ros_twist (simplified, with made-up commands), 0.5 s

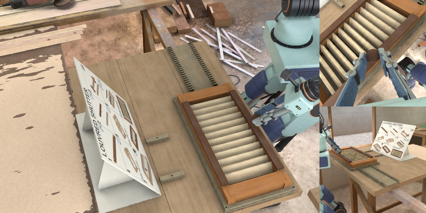R 198 298 95, 60 -21 -77, -33 -94 0, 30. Camera 548 1135 1056, -2 -69 -73, -100 5 -2

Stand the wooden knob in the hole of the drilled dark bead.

twist: {linear: {x: 0.000, y: 0.000, z: -0.012}, angular: {x: 0.00, y: 0.00, z: 0.00}}
gripper: {position: 0.018}
